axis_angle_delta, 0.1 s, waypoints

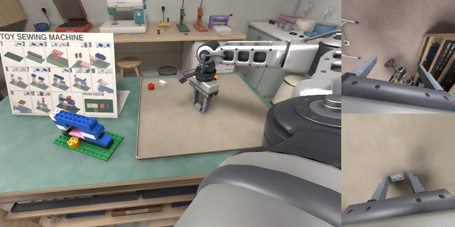R 333 -489 26, 0 0 -100, 95 -30 0, 52. L 301 471 123, 0 0 -100, 72 -69 0, 110. Base. Head -47 42. Camera 97 -61 405, 51 -54 -67, -73 -68 0

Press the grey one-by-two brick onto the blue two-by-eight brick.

right position: 0.0 0.0 -0.1; rotation: 0.01 -0.19 0.98 0.5
left position: -0.1 0.1 0.0; rotation: -0.32 -0.08 -0.95 0.3
base: 0.0 0.0 0.0
head: 0.8 -0.1
